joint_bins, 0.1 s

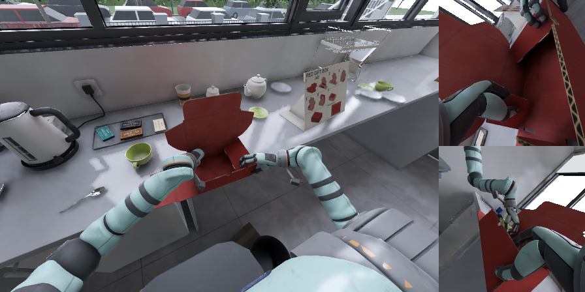R joints -10 36 19 119 121 -79 -34, 357 -292 903, 28 44 -85, 50 69 53, 45, tips 15 12 105, 17 67 105, 3 72 105. L joints 50 8 -53 97 34 -84 46, 470 -121 891, 32 0 -95, -63 75 -21, 0, tips 13 -42 102, 19 -51 104, 3 -52 104. Torso joints 255. Base. Head -25 42. Camera 125 -36 1380, 59 -31 -74, -42 -91 5

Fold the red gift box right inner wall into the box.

128 135 127 126 133 126 137 178 129 124 128 128 133 128 128 131 128 129 129 128 128 129 130 126 0 128 128 128 128 128 128 128 128 128 128 128 128 128 128 128
